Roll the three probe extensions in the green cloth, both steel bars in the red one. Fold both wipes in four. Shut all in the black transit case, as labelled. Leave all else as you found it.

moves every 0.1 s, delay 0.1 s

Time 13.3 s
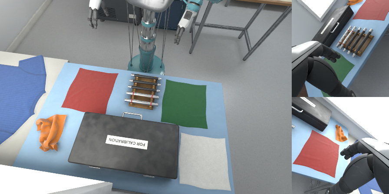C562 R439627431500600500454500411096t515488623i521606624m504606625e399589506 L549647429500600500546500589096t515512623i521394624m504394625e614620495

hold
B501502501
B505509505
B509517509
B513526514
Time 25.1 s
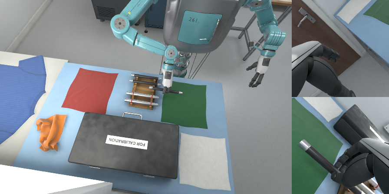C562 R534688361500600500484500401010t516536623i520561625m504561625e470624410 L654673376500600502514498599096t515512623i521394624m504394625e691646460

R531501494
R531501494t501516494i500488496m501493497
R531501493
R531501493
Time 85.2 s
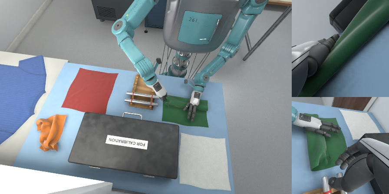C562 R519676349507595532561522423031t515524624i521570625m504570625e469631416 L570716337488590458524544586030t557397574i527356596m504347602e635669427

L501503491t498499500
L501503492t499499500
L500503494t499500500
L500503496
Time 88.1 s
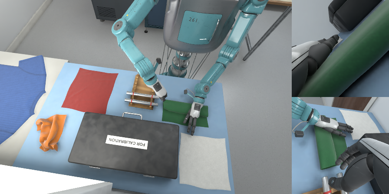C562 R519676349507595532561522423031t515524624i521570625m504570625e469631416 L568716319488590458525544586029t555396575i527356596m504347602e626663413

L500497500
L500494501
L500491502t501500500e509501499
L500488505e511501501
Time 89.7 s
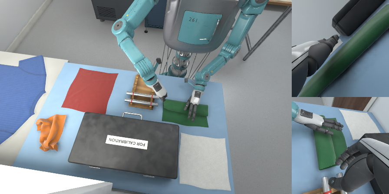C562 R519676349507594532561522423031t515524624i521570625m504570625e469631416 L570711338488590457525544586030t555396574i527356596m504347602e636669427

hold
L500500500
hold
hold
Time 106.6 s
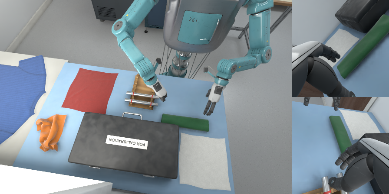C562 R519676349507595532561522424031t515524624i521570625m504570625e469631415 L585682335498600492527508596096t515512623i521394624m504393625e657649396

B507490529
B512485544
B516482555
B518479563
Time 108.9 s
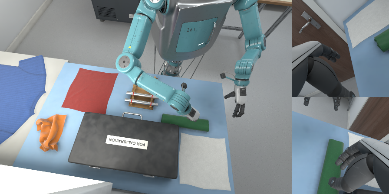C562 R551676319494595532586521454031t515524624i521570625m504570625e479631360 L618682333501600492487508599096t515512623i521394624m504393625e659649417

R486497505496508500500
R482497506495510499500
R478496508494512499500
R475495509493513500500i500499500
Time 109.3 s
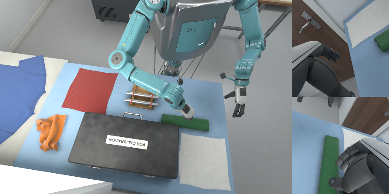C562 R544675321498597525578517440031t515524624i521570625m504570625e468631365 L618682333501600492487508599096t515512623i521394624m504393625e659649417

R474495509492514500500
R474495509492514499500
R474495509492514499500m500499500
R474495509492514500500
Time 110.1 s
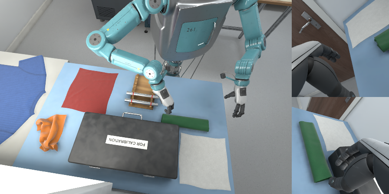C562 R522671328505600500547498412029t515525624i521569625m504569625e443621384 L618682333501600492487508599096t515512623i521394624m504393625e659649417

R474495509492514500500t500501500i500499500
R475496508493514500500t500499500
R475497507493515499500t500504500i500497500m500498500
R475499507492514499500t500501500i500499500m500499500
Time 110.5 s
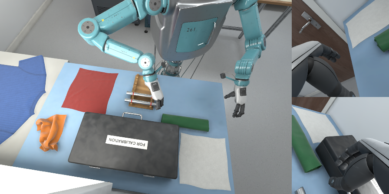C562 R511669331504599487527487405028t515525624i521568625m504569625e436611391 L618682333501600492487508599096t515512623i521394624m504393625e659649417

R476500506489512500500i500501500
R477501505487510500500i500501500
R479502504487509499500
R479503503487509499500
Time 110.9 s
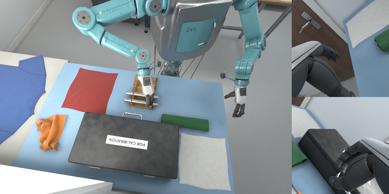C562 R501669333502595470512470405027t515526624i521568625m504568625e434603395 L618682333501600492487508599096t515512623i521394624m504393625e659649417

R479504502486509500500
R479504502486509500500i500499500
R479504502486509499500
R479504502486509500500
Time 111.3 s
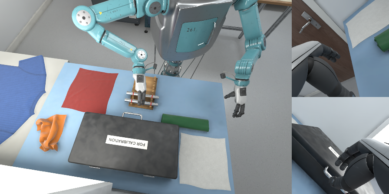C562 R492670334497587451499451413027t515526624i521567625m504568625e433603396 L618682333501600492487508599096t515512623i521394624m504393625e659649417

R481504501488508500500
R484504501490507500500
R488503501492505500500
R492502501494504500500
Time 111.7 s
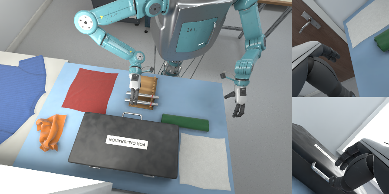C562 R485672334492578439491438422027t515526624i521567625m504568625e433607398 L618682333501600492487508599096t515512623i521394624m504393625e659649417

R496501501
R499501500499501500500
hold
R500500500
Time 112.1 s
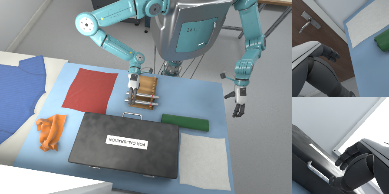C562 R484672334491577436489436424027t515526624i521567625m504568625e433609398 L618682333501600492487508599096t515512623i521394624m504393625e659649417

hold
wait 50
R500501498i500499500
R500503496t500501500i501500500m500499500
R500506494i500501500
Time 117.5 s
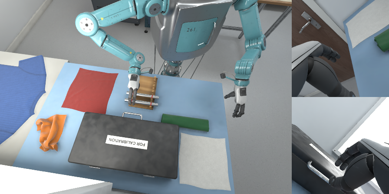C562 R484672333491577436489436424026t515526624i521567625m504568625e433609398 L618682333501600492487508599096t515512623i521394624m504393625e659649417

R500508492t500499500i499500500
R501509490t500501500i499500500
R501510489
R500511489t500501500
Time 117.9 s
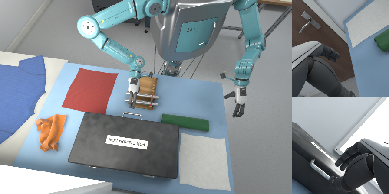C562 R484676329491577437489436424025t515527624i521567625m504567625e434614398 L618682333501600492487508599096t515512623i521394624m504393625e659649417

R500511489
R499512490
R499512490
R499511491
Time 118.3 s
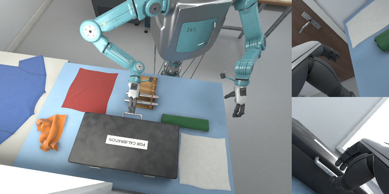C562 R483681325491577436489436424025t515527624i521567625m504567625e436619398 L618682333501600492487508599096t515512623i521394624m504393625e659649417

R499509492
R499507495
R499505496
hold
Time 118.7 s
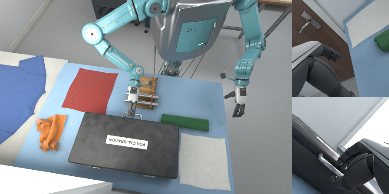C562 R483685322491577437489436424025t515527624i521567625m504567625e437622398 L618682333501600492487508599096t515512623i521394624m504393625e659649417

hold
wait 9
Rt500503500i501495500m500495500
Rt500504500
Ri500495500m500495500
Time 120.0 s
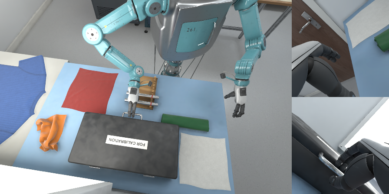C562 R483685322491577436489436424021t515528624i521565626m504564625e437622398 L618682333501600492487508599096t515512623i521394624m504393625e659649417

Rt500503500i500495500m500495500
Rt500503500i500495500m500495500
Rt500503500i500494500m500495500
Rt500504501i500494500m500499500
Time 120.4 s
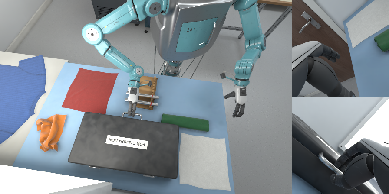C562 R483685322491577436489436424012t515532624i521559626m504559626e437622398 L618682333501600492487508599096t515512623i521394624m504393625e659649417

Rt500504500i500500499m500500499
Rt500505500
Rt500506499
Rt500502499i500497499
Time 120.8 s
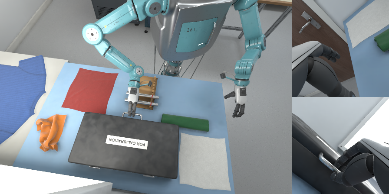C562 R483685322491577437489436424007t515537625i521559625m504560625e437622398 L618682333501600492487508599096t515512623i521394624m504393625e659649417

Rt500508497i499492498m500496498
Rt501514494i499487496m500493497
Rt502518493i499486495m500492497
hold
hold
hold
Rm500494497
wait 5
R501498501
R501496501
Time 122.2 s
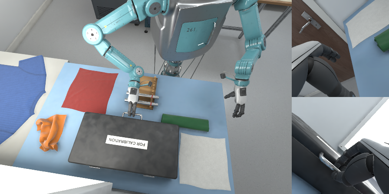C562 R483685321491577437489436424004t515538624i522557625m504558625e437622398 L618682333501600492487508599096t515512623i521394624m504393625e659649417

R500493501
R500491500
R500487500
R501484500
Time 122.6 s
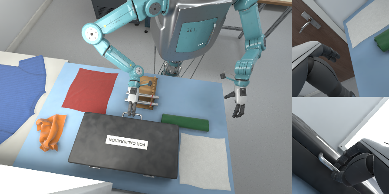C562 R483683321491577437489436424005t516537624i522557625m504558625e436620398 L618682332502600492487508599096t515512623i521394624m504393625e659649417

R501482500
R501481500
R501480500
R501480500
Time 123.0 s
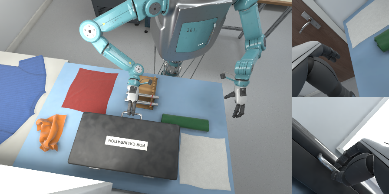C562 R483678321491577437489437424003t515537624i521555625m504556624e435616397 L618682332502600492487508599096t515512623i521394624m504393625e659649417

R500481498i499491496m501497499
R499488496t502511496i499495498
R499492497t502511496i499493498m500499501
R500494499t500498503i500500502m500500503
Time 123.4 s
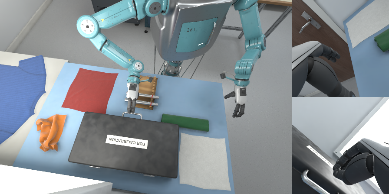C562 R483671320491577437489436424000t515544622i521553624m504553623e434611397 L618682333501600492487508599096t515512623i521394624m504393625e659649417

R500496500t500498502i500499501m500499502
Rt501499501
R500500499t502508497i500494498m500497499
Rt502515494i499490496m500495498
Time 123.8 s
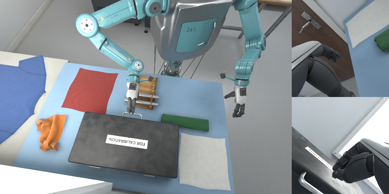C562 R483670320491577437489436424000t515542624i521552625m504552625e434611396 L618682333501600492487508599096t515512623i521394624m504393625e659649417

Rt502517493i499489495m500495497
Rt502508497i499494498m500499499
Rt501501500i500499500m500501501
Rm500501501
Rt501501499
Rt501502499i500498499m500499499
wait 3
Rt501503499
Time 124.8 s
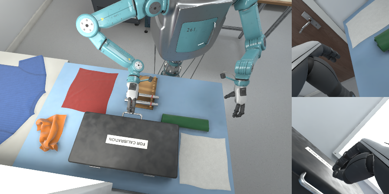C562 R483670320491577436489436424000t514542624i522552625m504551625e434611396 L618682333501600492487508599096t515512623i521394624m504393625e659649417

hold
hold
hold
hold
hold
hold
hold
hold
hold
hold
hold
hold
hold
hold
hold
Ri500497499
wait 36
R500501501
R500502503499500500500i499498499
R501503505497500500500t501501500i499500500m500501500
R501504507497500500500t501497500i500502500m500503500
R501504508497500501500t501493501i500506501m500506501
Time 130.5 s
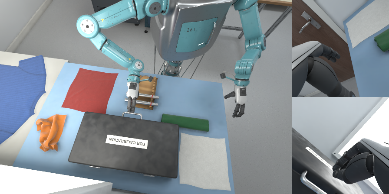C562 R483672321491575434489434426000t514542624i521553625m504552625e434613397 L618682333501600492487508599096t515512623i521394624m504393625e659649417

R501505509496500501500t501496501i500503500m500504501
R502506510495500501500t500495501i500505500m500505501
R501506509495500501500i500502500m500502500
R501506509496500500500t500496500i500504500m500504500
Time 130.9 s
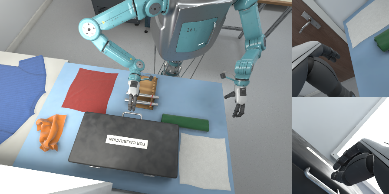C562 R484674325489570429490429431008t515536625i521558625m504558626e435617399 L618682333501600492487508599096t515512623i521394624m504393625e659649417

R501507508496500500500t500498500i500501500m500501500
R501509506494500501500t500496500i500504500m500504500
R501510504494500501500t500498500i500502500m500502500
R500511502494500501500t500496500i500504500m500504500
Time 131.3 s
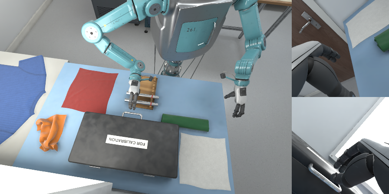C562 R484677328489564424491423436015t515532625i521561625m504562625e436622401 L618682333501600492487508599096t515512623i521394624m504393625e659649417

R500511500494500501500t500499500i500502500m500501500
R500510498494500501500t500497500i500503500m500503500
R500509496496500501500
R499509495498500500500
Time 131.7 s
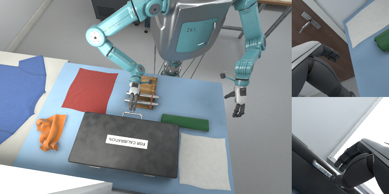C562 R484681327488558419492418443021t514529625i521565625m504565625e439629402 L618682333501600492487508599096t515512623i521394624m504393625e659649417

R499508493
R499506492
R499505492
R499505493
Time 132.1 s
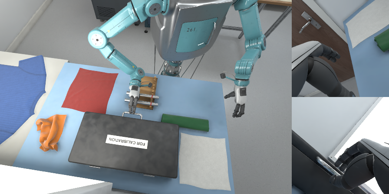C562 R483684324488557419492418443022t514528625i521565625m504565625e440631402 L618682333501600492487508599096t515512623i521394624m504393625e659649417

R499505493
R499504495
R500502497
hold
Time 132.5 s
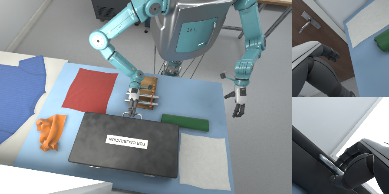C562 R483686322488557419492418443022t514528625i521565625m504565625e441633402 L618682333501600492487508599096t515512623i521394624m504393625e659649417

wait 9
Rt501505500i500497500m500497500
Rt501507500i500495500m500495500
Rt501507500i500495500m500495500
Rt500506500i500494500m500494500
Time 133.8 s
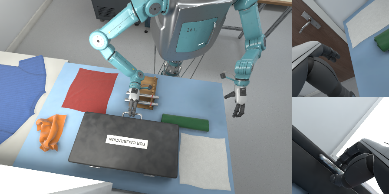C562 R483686322488557419492418443013t515533625i521562626m504562626e441633401 L618682333501600492487508599096t515512623i521394624m504393625e659649417

Rt500505500i500494500m500494500
Rt500505500i500494500m500494500
Ri500494500m500499500
Rt501512495i499492496m500496497
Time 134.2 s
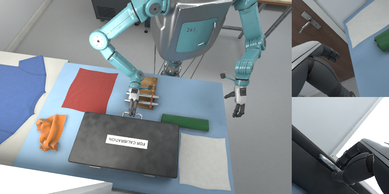C562 R483685321488557419492418443004t515538625i521556626m504556626e441633401 L618682333501600492487508599096t515512623i521394624m504393625e659649417

R500501500t502524489i499485492m501492495
Rt504533482i498479488m501488493
R500499501t504530484i498480490m501489495
Rt503528485
